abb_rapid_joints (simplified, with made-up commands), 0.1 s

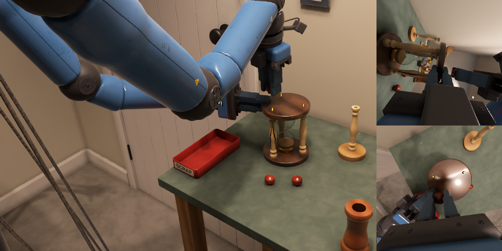R joints -20 34 75 1 -103 -159, 613 -17 198, 9 5 -100, -1 -100 -5, 23. L joints -2 18 50 101 -64 -24, 609 4 146, 45 -89 0, 0 0 100, 13. Torso joints 787. Base. Camera -96 -718 718, 46 72 -52, 79 -60 -12
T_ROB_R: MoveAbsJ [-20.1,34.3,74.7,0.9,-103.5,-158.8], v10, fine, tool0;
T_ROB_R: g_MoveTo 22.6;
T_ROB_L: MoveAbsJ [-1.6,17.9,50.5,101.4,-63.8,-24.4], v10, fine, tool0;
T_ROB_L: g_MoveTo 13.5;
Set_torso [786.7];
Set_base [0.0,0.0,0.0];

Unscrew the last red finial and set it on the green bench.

T_ROB_R: MoveAbsJ [-20.8,24.5,90.0,1.0,-104.1,-150.2], v800, fine, tool0;
T_ROB_R: g_MoveTo 0.4;
T_ROB_L: MoveAbsJ [-1.6,18.0,50.4,101.4,-63.8,-24.3], v10, fine, tool0;
T_ROB_L: g_MoveTo 0.5;
Set_base [0.0,0.1,0.0];
